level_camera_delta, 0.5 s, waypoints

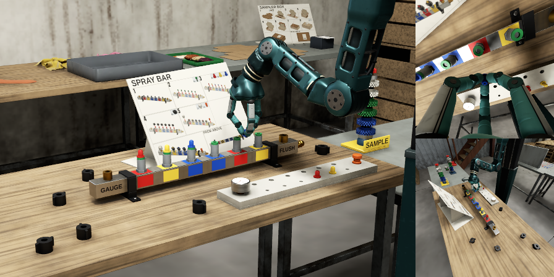R 111 509 1811, 0 100 0, 95 0 -30, 8, tips 0 -12 152, 11 6 152, -11 6 152. Base. Camera 647, 0 28 96, 100 0 0

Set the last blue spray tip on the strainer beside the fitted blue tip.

R415494501501497500492t500507497i490495495m510494495 B500500500
